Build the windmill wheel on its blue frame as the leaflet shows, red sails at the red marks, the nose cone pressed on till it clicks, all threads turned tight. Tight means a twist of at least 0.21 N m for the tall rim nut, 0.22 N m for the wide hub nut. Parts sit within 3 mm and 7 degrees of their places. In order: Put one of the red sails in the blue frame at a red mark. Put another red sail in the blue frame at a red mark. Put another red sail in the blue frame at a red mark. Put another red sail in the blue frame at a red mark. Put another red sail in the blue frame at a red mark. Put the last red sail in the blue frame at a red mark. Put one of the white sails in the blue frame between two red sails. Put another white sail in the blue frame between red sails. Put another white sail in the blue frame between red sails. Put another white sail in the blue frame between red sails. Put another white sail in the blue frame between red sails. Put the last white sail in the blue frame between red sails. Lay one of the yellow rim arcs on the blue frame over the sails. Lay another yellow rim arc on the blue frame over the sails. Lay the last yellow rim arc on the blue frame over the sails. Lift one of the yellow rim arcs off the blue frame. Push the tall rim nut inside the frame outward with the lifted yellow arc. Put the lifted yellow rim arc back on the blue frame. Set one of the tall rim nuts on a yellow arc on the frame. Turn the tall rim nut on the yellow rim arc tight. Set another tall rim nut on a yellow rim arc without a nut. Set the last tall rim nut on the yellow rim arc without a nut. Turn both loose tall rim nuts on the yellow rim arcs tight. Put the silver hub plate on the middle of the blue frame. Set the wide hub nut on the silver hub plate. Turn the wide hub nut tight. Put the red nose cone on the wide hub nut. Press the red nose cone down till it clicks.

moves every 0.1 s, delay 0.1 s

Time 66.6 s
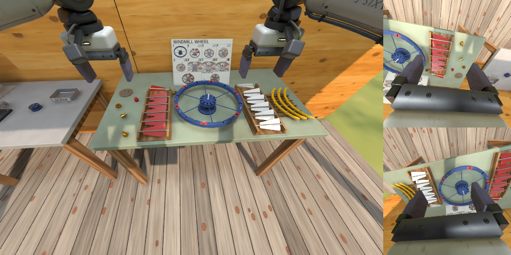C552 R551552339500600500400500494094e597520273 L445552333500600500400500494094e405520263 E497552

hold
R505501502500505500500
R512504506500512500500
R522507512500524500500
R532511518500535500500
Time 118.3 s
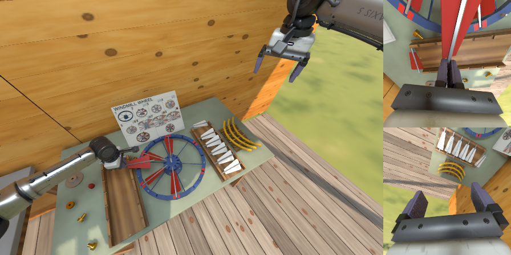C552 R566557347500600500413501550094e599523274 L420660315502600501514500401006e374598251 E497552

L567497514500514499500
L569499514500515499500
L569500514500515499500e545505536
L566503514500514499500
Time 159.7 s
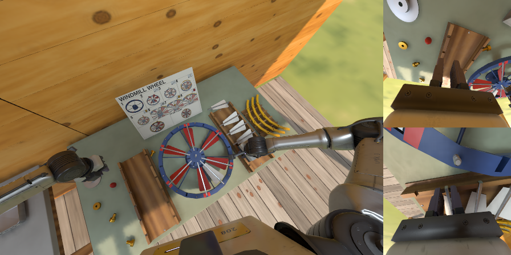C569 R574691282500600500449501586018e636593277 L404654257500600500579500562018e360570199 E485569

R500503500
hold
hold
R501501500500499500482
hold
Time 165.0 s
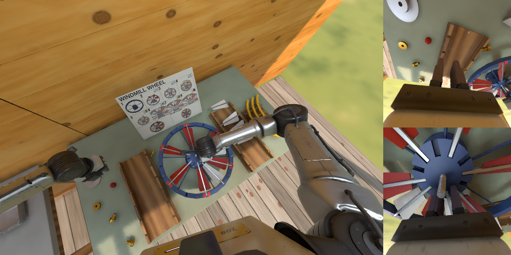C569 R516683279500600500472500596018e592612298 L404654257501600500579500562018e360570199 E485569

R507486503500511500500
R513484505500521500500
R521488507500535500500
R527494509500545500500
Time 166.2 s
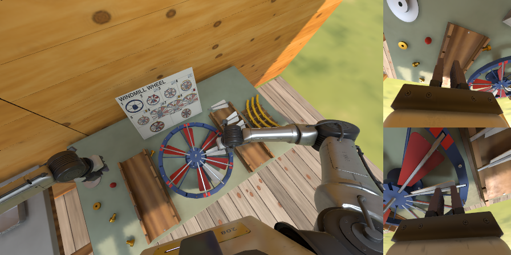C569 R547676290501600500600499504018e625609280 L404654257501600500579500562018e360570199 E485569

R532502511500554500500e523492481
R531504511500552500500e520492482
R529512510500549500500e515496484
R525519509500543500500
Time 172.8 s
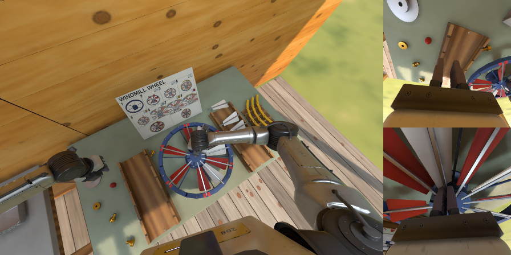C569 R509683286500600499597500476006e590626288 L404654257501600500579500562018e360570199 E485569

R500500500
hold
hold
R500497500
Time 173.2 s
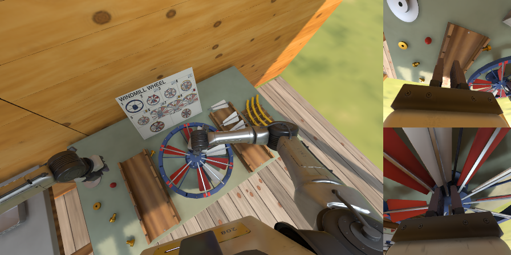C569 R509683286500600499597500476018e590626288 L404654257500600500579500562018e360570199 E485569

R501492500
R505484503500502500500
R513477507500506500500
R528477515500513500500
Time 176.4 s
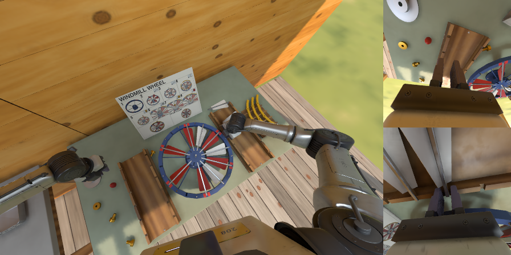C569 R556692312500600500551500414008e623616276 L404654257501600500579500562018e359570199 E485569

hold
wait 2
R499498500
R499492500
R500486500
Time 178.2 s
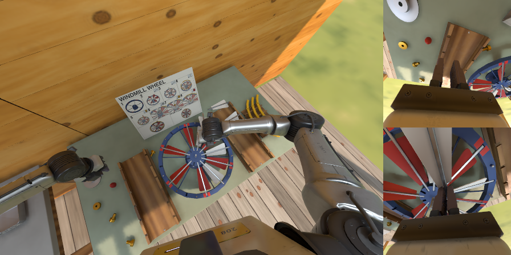C569 R515667292500600504596499528006e594614296 L404654257500600500579500562018e360570199 E485569

R462524481500464501500
R474528487500475500500
R485524492501485501500
R493515496501493501500
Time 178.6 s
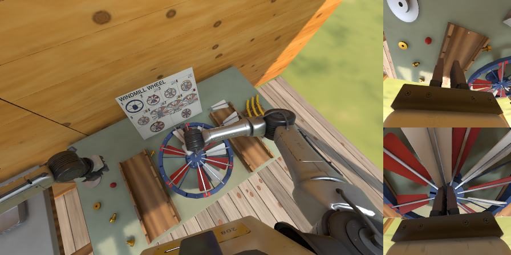C569 R501674285498600503574500567006e582618297 L404654257500600500579500562018e360570199 E485569

R498507499
hold
hold
hold
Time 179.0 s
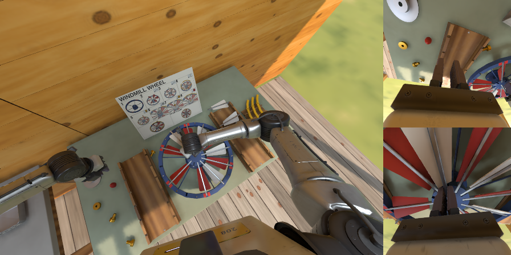C569 R499678284497600504570500572006e580619296 L404654257500600500579500562018e360570199 E485569

R501504500
R501508501
R501509500
R501507500
R501505499
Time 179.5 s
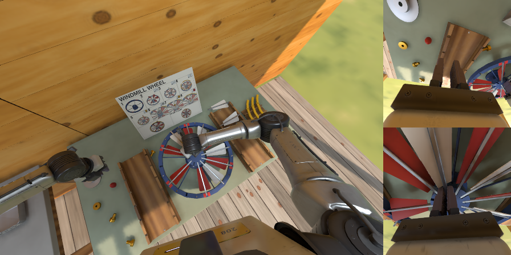C569 R500681284497600504570500572006e581620295 L404654257501600500579500562018e360570199 E485569

R501503499
R501502499499500500500
R501501500498500498500
R500500500497500497500
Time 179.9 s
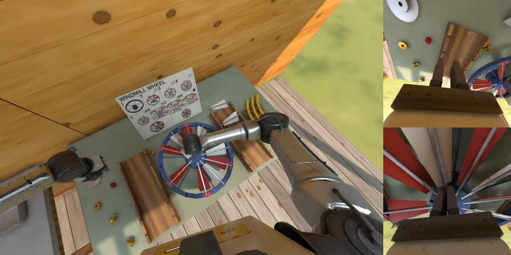C569 R500683283497600503570500572006e581621295 L404654257501600500579500562018e360570199 E485569

R500501500497500498500
R500500500498500499500
R500500500
hold
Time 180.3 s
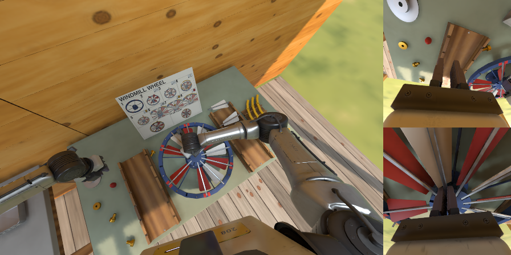C569 R500683283500600499570500572006e580621295 L404654257500600500579500562018e360570199 E485569

hold
R500500500500500500512
hold
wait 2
R500499500
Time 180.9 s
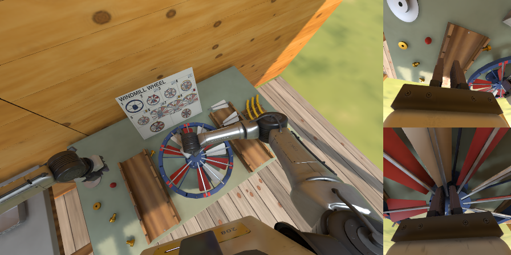C569 R500683283500600499570500572018e580621295 L404654257500600500579500562018e360570199 E485569

R500496500
R502491502500502500500e502493504
R509486509500510500500
R519484518500521500500
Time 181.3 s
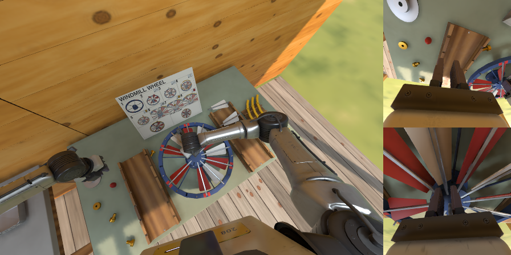C569 R501681284500600499571500570018e581619296 L404654257500600500579500562018e360570199 E485569

R532488528500534499500
R541494536500545499500
R546499542500551500500
R548500544500553500500
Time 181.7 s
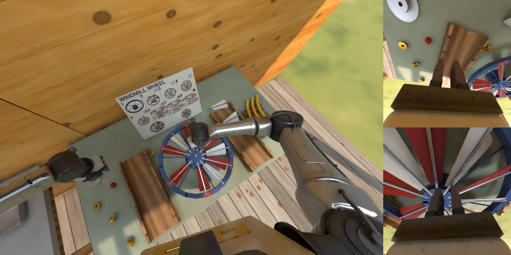C569 R514676296500600499597500525018e597617293 L404655257501600500579500562018e360570199 E485569

R548501544500554500500e537492487
R547501543500554500500e532491489
R546502543500552499500
R544504540500549499500
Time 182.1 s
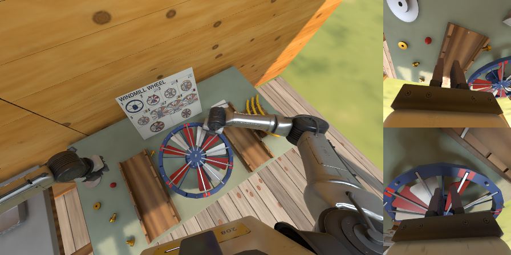C569 R533676314500600499587500452018e610614288 L404654257501600500579500562018e360570199 E485569

R535511532500539500500
R525519522501528500500
R513521511501515500500
R504518504
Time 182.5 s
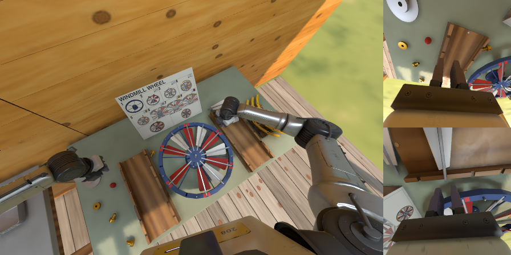C569 R546680325500600499555499417018e614614285 L404654257501600500579500562018e359570199 E485569

R500511501500501500500
hold
R500500500
hold
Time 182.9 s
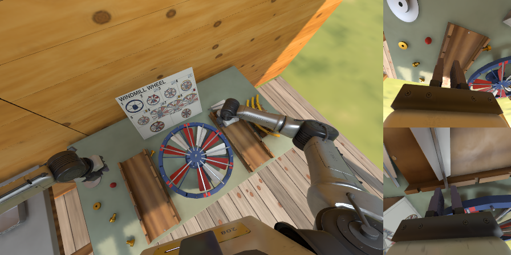C569 R547686327500600499551499414018e613616284 L404654257500600500579500562018e360570199 E485569

hold
hold
R500505500
R500510500500499499500
R500515500
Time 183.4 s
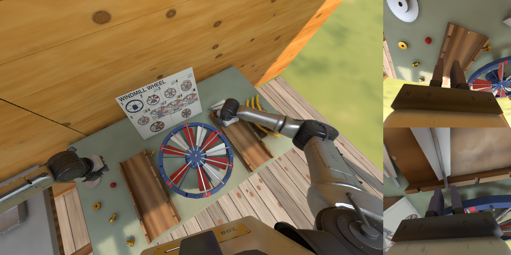C569 R547686327500600499551500414018e613616284 L404654257501600500579500562018e359570199 E485569

R499515500
R500512500
R500508500
hold
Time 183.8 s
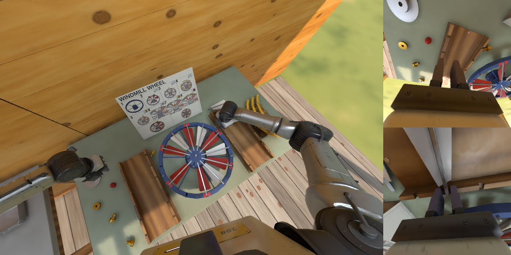C569 R547692327501600499552499414018e611619284 L404654257500600500579500562018e360570199 E485569

hold
hold
R500501500500500500482
hold
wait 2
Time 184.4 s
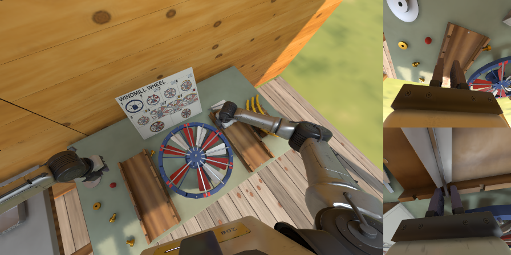C569 R547692327500600500552500414011e611619284 L404654257500600500579500562018e360570199 E485569

R500501499500500500500
hold
R500498499
R500491499
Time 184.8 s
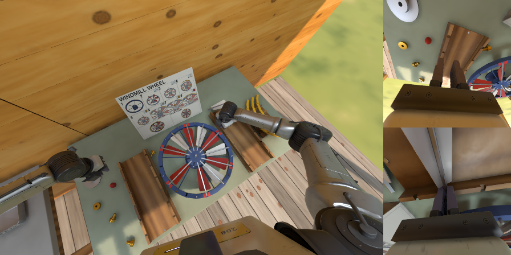C569 R547692327500600500552500414006e611619284 L404654257500600500579500562018e360570199 E485569

R499486499500499500500
R498485499500496500500
R493481492500487500500
R484472483500474499500
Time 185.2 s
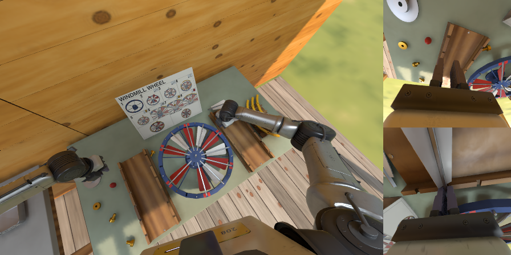C569 R546687326500600500555500416006e612617284 L404654257501600500579500562018e360570199 E485569

R476462475501461499500
R470456469501450500500e497481515
R467456465500444500500
R465459464500442499500
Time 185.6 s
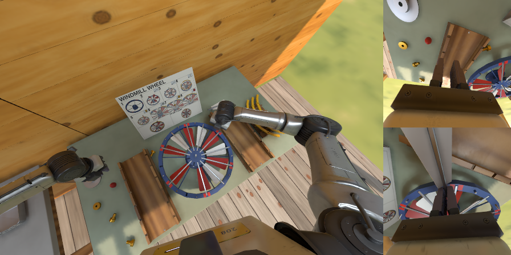C569 R535670313500600502595500470006e612610290 L404654257501600500579500562018e359570199 E485569

R464468463500442500500
R464479463501442500500
R465489463501442500500e472496517
R465496463501442501500e468497516
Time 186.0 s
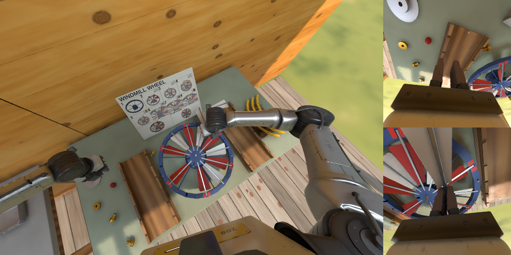C569 R522660300500600502591499541006e605608295 L404654257501600500579500562018e360570199 E485569

R465499463500443501500
R465501463500443501500
R467506465500446501500
R471515469500452501500
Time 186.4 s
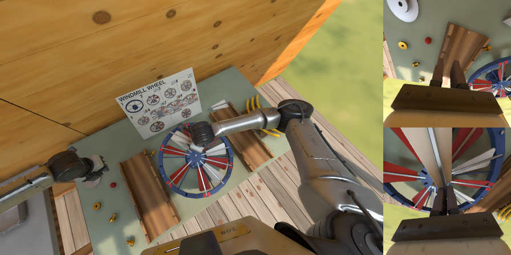C569 R508660285497600502533500594006e591607301 L404654257500600500579500562018e360570199 E485569

R477526475500461501500
R482537481499470501500
R488538486499479501500
R492530491500486501500e488510496
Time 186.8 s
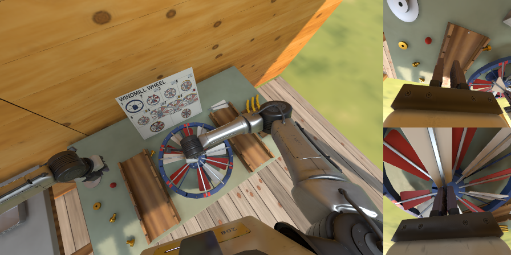C569 R498674275496600499479501598006e577613301 L404654257500600500579500562018e360570199 E485569

R496517495500492501500
R498507499
hold
hold
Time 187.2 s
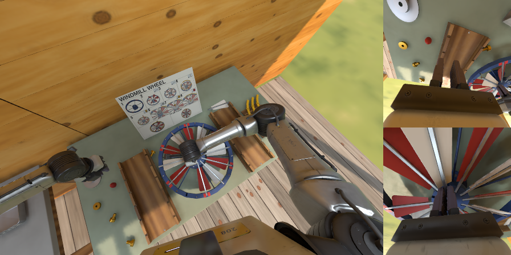C569 R497679274495600498472500596006e575614300 L404654257500600500579500562018e360570199 E485569

hold
R500503501
R499507501500501500500
R499509500
R500508500
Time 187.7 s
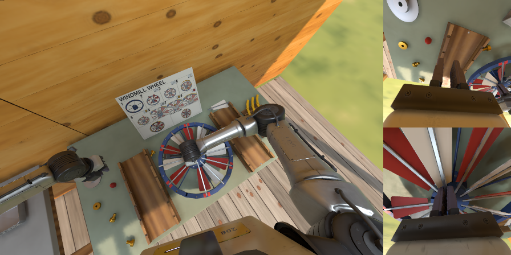C569 R497680274495600498473500596006e575615300 L404654257501600500579500562018e359570199 E485569

R502505501
R503503501
R501502500501500499500
R500501500501500498500
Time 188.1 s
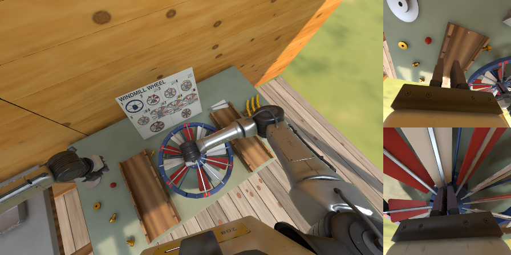C569 R498682274495600498473500596006e575616299 L404654257501600500579500562018e360570199 E485569

R500501500501500497500
R501500501501500497500
R500500500501500498500
hold
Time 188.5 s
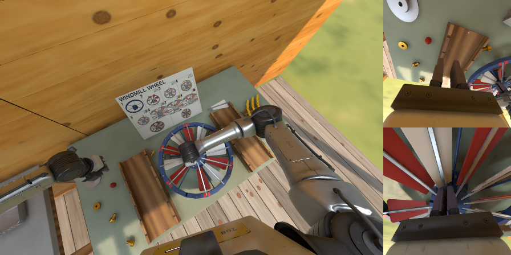C569 R498683274499600500473500596006e573616299 L404654257500600500579500562018e360570199 E485569

hold
R500500500500500500512
hold
hold
hold
